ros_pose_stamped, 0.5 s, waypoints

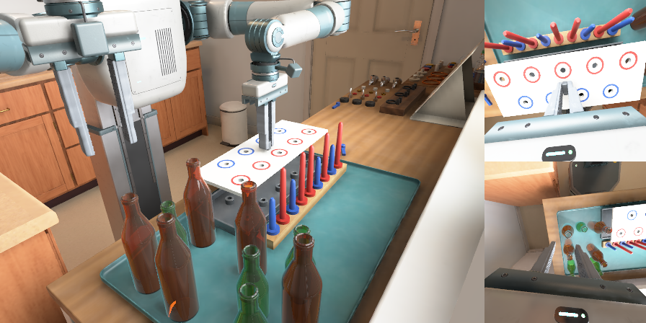R 485 -382 314, 0 0 -100, 26 97 0, 50. L 476 37 141, 0 0 -100, -1 -100 0, 14. Base. Camera 909 -606 498, -55 69 -47, 80 60 -5
right_pose: {position: {x: 0.4853, y: -0.3820, z: 0.3137}, orientation: {x: -0.130, y: -0.992, z: 0.001, w: 0.002}}
right_gripper: {position: 0.0501}
left_pose: {position: {x: 0.4763, y: 0.0372, z: 0.1413}, orientation: {x: 1.000, y: -0.003, z: 0.000, w: 0.001}}
left_gripper: {position: 0.0135}
base: {forward: 0.0000, left: 0.0000, turn_left: 0.000}

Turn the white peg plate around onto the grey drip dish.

right_pose: {position: {x: 0.4848, y: -0.3820, z: 0.3128}, orientation: {x: -0.130, y: -0.992, z: 0.001, w: 0.002}}
left_pose: {position: {x: 0.4760, y: 0.0381, z: 0.0661}, orientation: {x: 1.000, y: -0.003, z: -0.001, w: 0.000}}
left_gripper: {position: 0.0000}
